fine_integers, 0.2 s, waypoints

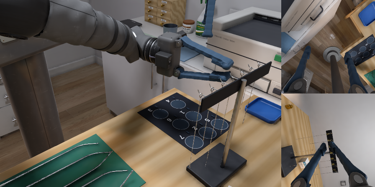R 637 121 223, 100 1 0, 0 0 100, 13. L 444 466 189, 0 0 -100, 44 -90 0, 124. Camera 786 -373 477, -51 67 -54, 80 60 -1
63681,12124,22313,12044,12158,12189,1300,44445,46561,18935,-30596,-7016,-30,12400

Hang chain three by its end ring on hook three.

59805,12659,23538,12043,12163,12194,1300,44448,46562,18936,-30596,-7014,-33,12400
